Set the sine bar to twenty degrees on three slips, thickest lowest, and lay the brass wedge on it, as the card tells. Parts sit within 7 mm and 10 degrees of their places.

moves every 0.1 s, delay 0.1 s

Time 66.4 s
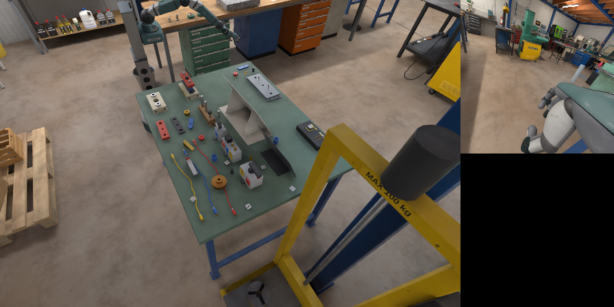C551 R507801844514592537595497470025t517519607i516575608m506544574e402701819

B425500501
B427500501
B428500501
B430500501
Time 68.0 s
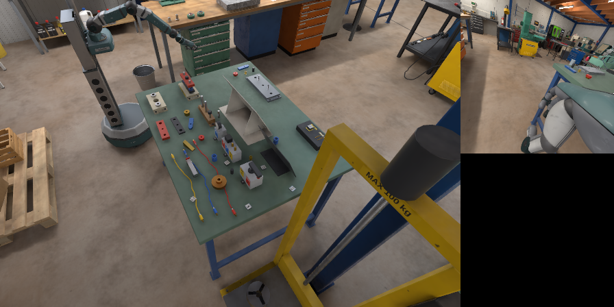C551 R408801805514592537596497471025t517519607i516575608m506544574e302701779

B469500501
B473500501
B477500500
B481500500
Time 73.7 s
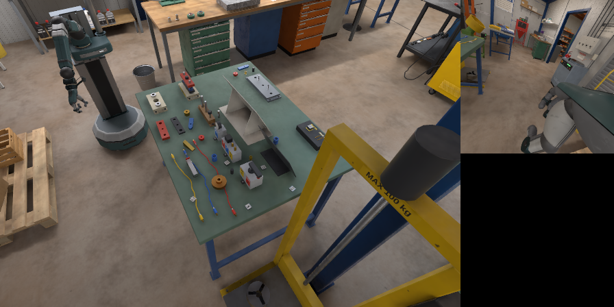C551 R260770560535593491484497401025t517519607i516575608m506544574e222683669

B501500453
B500500459
R500499501 B500500465
B500500471
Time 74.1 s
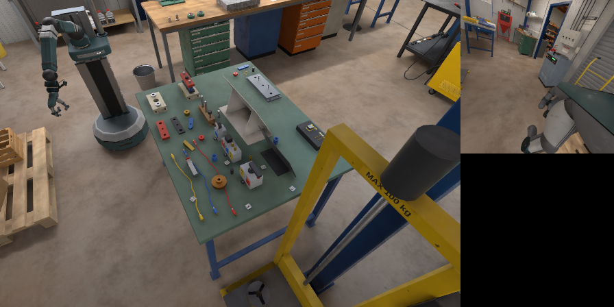C551 R232770552534593486470497405025t517519607i516575608m506544574e210683666

B500500478
R501500500 B500500485
B500500492
R501500500 B503500497
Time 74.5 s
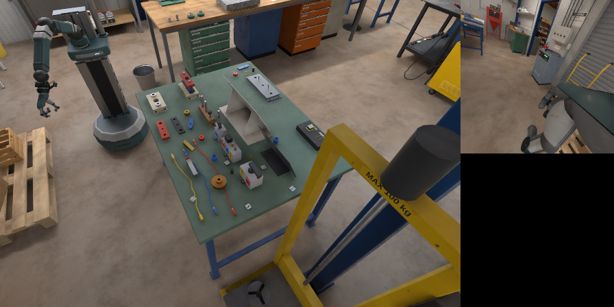C551 R218770550533593484463497407025t517519607i516575608m506544574e204683665

B508500498
B517500496
R500501499 B527500493
B536500491
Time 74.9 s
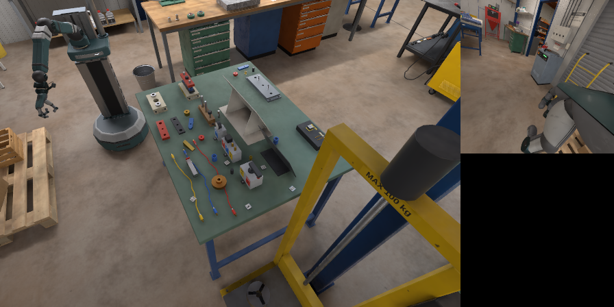C551 R218769547533593484463497407025t517519607i516575608m506544574e204683662

B544499489
B551499486
B558499486
B563499486
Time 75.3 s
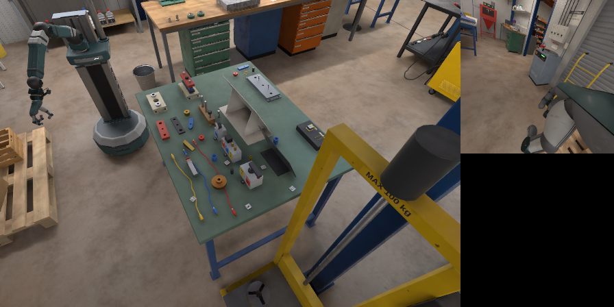C551 R217769530532593483460497409025t517519607i516575608m506544574e207683645

B567499484
B570499482
B572499482
B572499481
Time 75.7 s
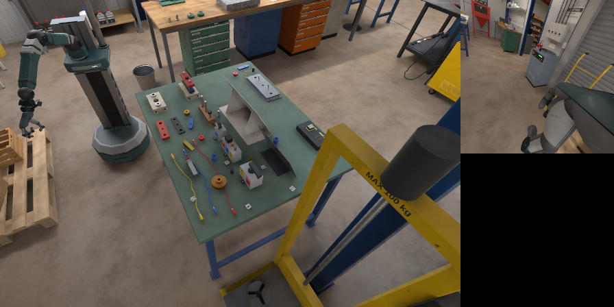C551 R215770499531593481455497411025t517519607i516575608m506544574e211683611

B572499482
B569499482
B566499483
B561499484
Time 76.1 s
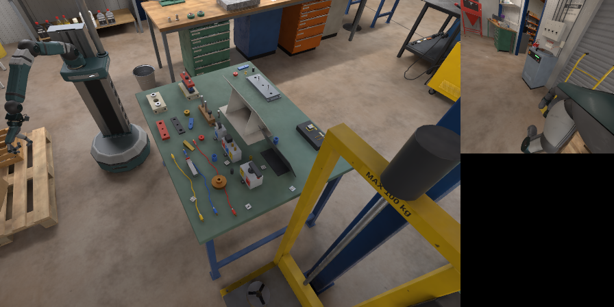C551 R211770473530593480451497413025t517519607i516575608m506544574e213683589

B556499486
B549499488
B542499490
B534499492
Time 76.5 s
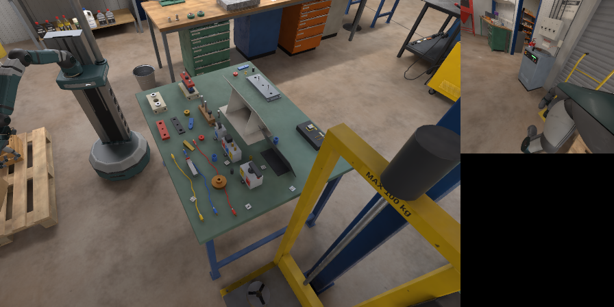C551 R206770448529593478447497416025t517519607i516575608m506544574e213683562

B525499495
B516500497
B507500500
B505500503
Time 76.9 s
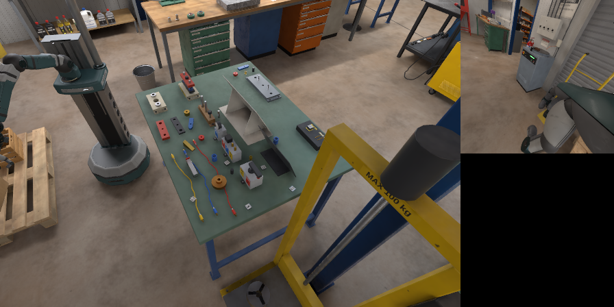C551 R204770439529593478445497416025t517519607i516575608m506544574e213683555

B510500509
B518500518
B526500527
R502501499 B533501534
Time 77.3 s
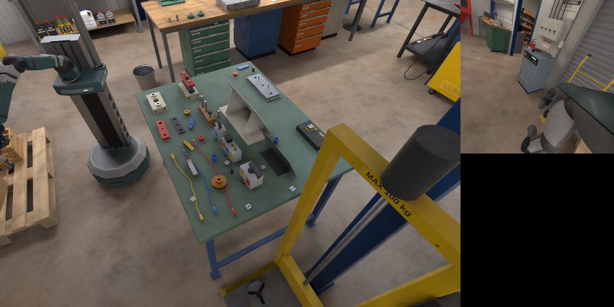C551 R210769435529593478447497415025t517519607i516575608m506544574e216683550

B540501541
B546502547
B552502553
R501500499 B557503559
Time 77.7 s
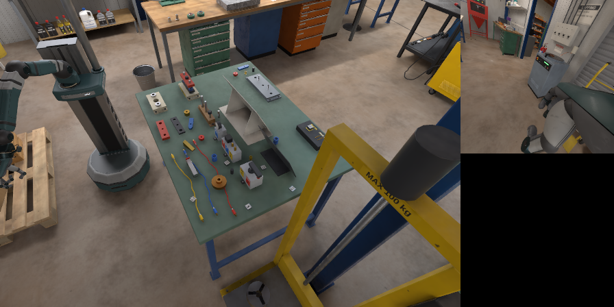C551 R236770419532593482457497410025t517519607i516575608m506544574e229683535

B563503563
B567504567
R501501500 B570505570
B572505574
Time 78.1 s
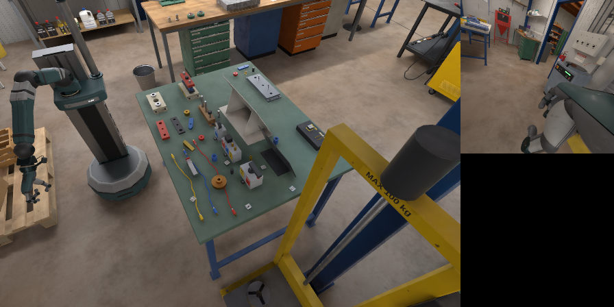C551 R281769400534593488474497404025t517519607i516575608m506544574e254683513

B573505573
B574505574
B575506575
B575506574
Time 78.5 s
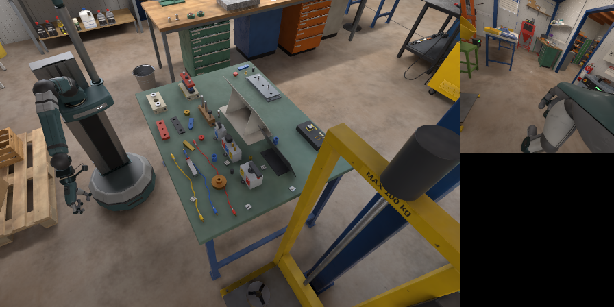C551 R346770389536593497498497400025t517519607i516575608m506544574e297683489

B573505571
B570505567
B567505566
B564504562
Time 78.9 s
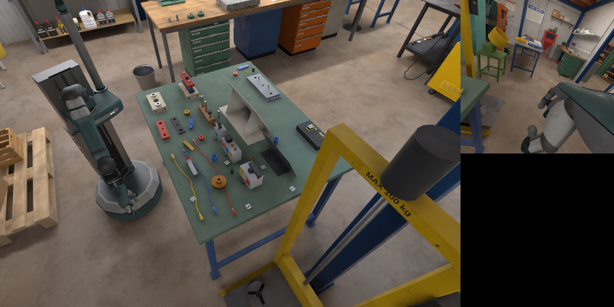C551 R397770390536593503517497401025t517519607i516575608m506544574e325683481

B559504556
B553503552
R499499500 B548503547
R499499500 B542502540
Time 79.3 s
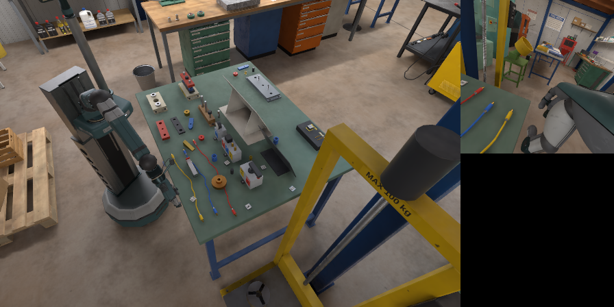C551 R444770400535593510534497406025t517519607i516575608m506544574e357683477

B535502533
B528502526
R498498501 B520501519
R499499500 B512501511
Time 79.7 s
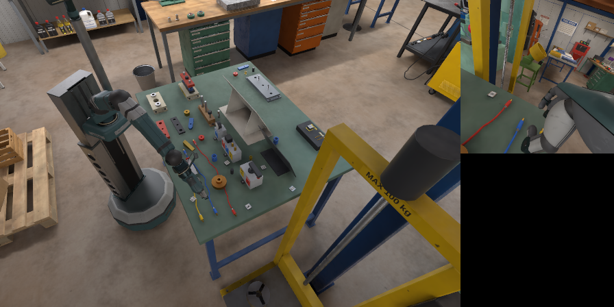C551 R472770410534593513544497410025t517519607i516575608m506544574e377683477

R498499499
hold
hold
hold
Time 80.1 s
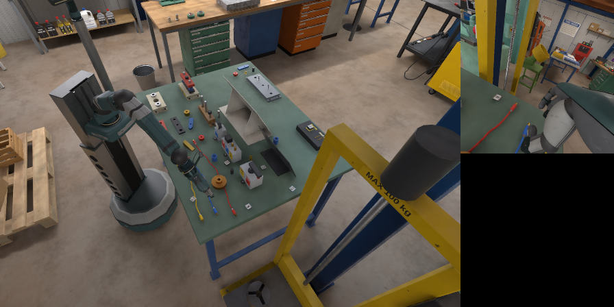C551 R476770411534593514545497411025t517519607i516575608m506544574e380683477

hold
hold
R500500500
hold
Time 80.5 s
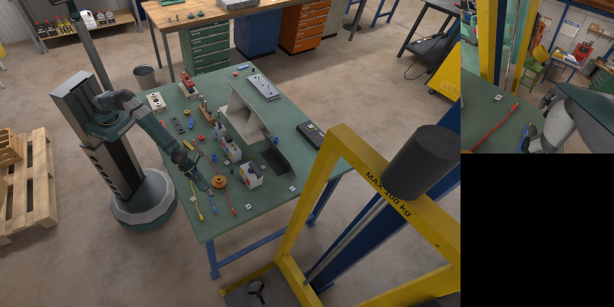C551 R476770412534593514545497411025t517519607i516575608m506544574e381683477

hold
hold
hold
R490504507
R478508514
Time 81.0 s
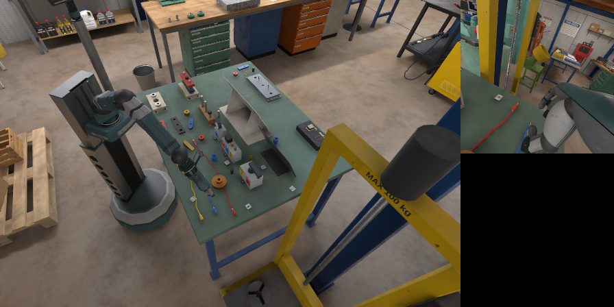C551 R476770412534593514545497411025t517519607i516575608m506544574e381683477

R467511520
R462513524
R460515526500501501500
R459515527
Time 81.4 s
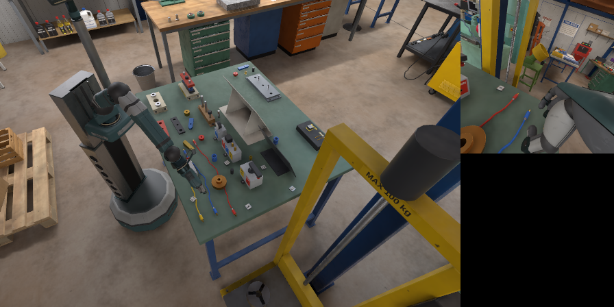C551 R464774419534593513545496411025t517519607i516575608m506544574e376674480

R459515527
R459515527
R460515526501501501500
R462514524
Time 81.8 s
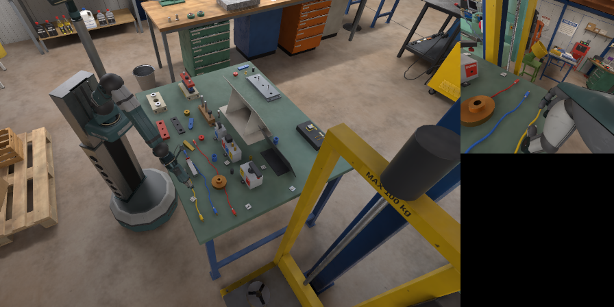C551 R445781432534593513544496410025t517519607i516575608m506544574e368665485

R470511519
R479507514500500500500
R489504508
hold
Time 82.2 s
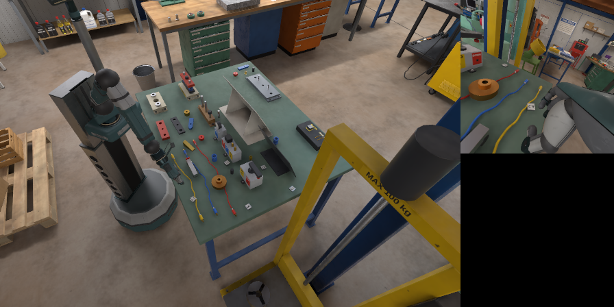C551 R433785439534593512543496410025t517519607i516575608m506544574e366663486

hold
hold
R500500500 B504500501
B515500505
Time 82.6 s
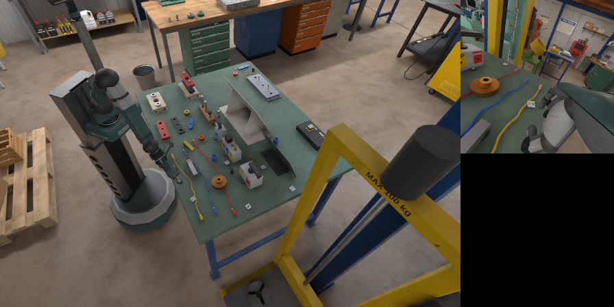C551 R433785439533593512543497410025t517519607i516575608m506544574e366663486

B530500508
R503502499 B544500506
B554499506
B558499510
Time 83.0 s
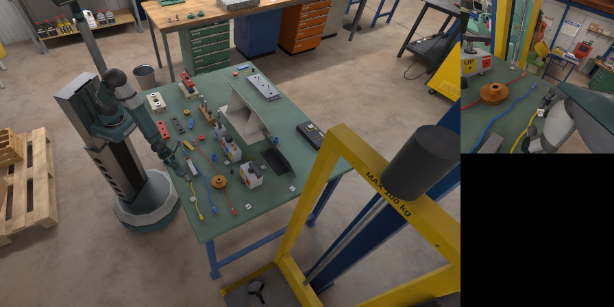C551 R450785441533593514547497412025t517519607i516575608m506544574e384663484

B556499512
B549499512
R499499500500500500500 B538499508
R498499500 B523498504
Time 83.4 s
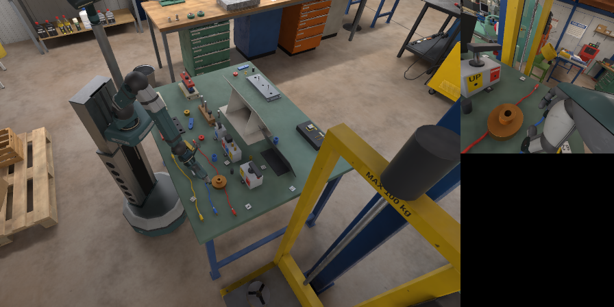C551 R475785439532594515551497414025t517519607i516575608m506544574e405663479

hold
hold
hold
hold
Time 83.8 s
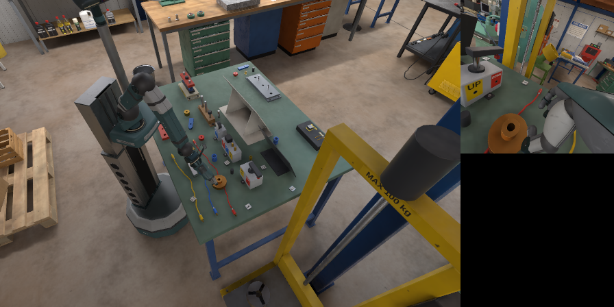C551 R478785437532593515551497414025t517519607i516575608m506544574e407663479

hold
hold
hold
hold
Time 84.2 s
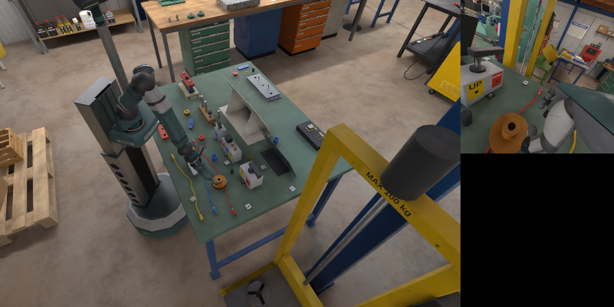C551 R478785438532593515551497414025t517519607i516575608m506544574e407663479

hold
hold
R502487497 B500500500
R506476493
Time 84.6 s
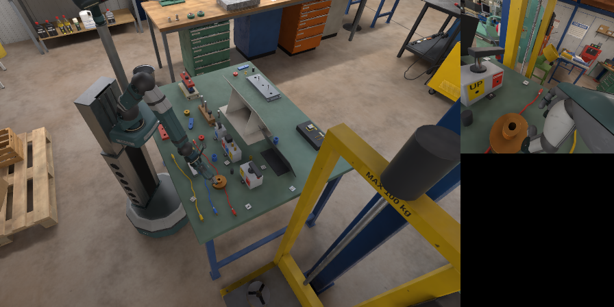C551 R478785438532593515551497414025t517519607i516575608m506544574e407663479

R511480484500501500500
R517495475500502500500
R528511470
R536520470
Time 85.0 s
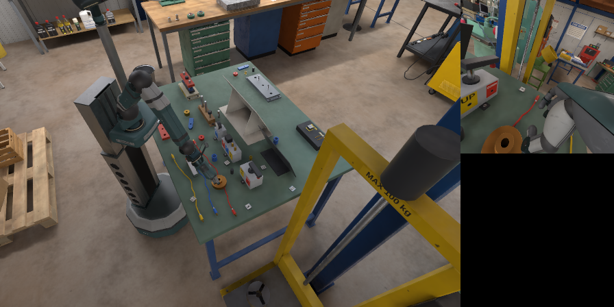C551 R483779432532594515550497413025t517519607i516575608m506544574e406662479

R539524472
R539524472499499500500
R539524472
R539524472
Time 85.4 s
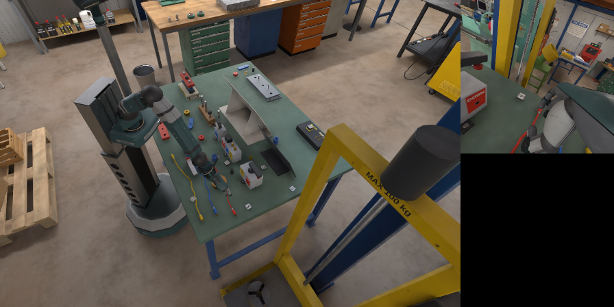C551 R500789419531594515550497414025t517519607i516575608m506544574e419680469

R539523472
R537522473
R530518478500500500500
R521513485
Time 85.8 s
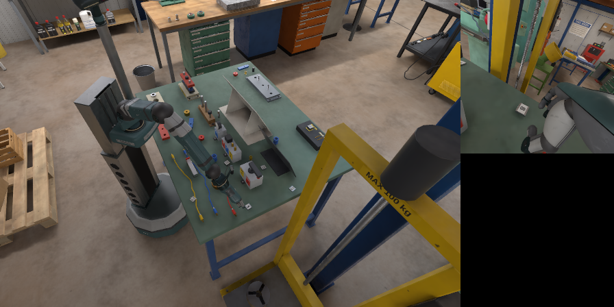C551 R515797409531594515550497414025t517519607i516575608m506544574e425695464

R511507492499500499500
hold
R500500499
hold
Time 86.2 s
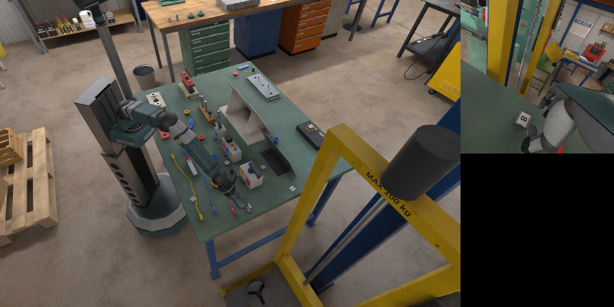C551 R520801405531594515551497414025t517519607i516575608m506544574e428703463

hold
hold
hold
R504505502500498501500
R509511505499497502500
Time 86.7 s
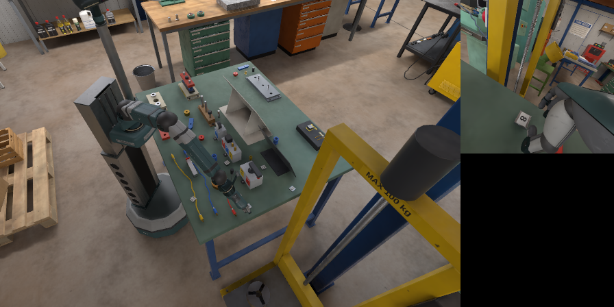C551 R520801405531594515551497414025t517519607i516575608m506544574e428703463

R511515507499496502500
R510514506499496501500
R507512504
R504509502500499500500
